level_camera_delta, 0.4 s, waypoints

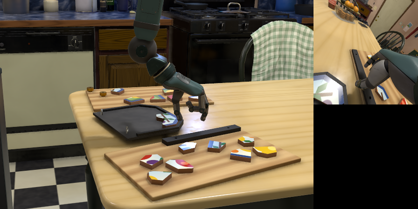R 106 385 1147, 13 98 15, 97 -9 -23, 33, tips 15 13 125, 15 77 125, 6 44 74. Base. Camera 1198, 1 29 96, 100 -2 0

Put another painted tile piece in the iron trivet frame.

R556509403502522510499t500502500i500502500m500500501 B500500500
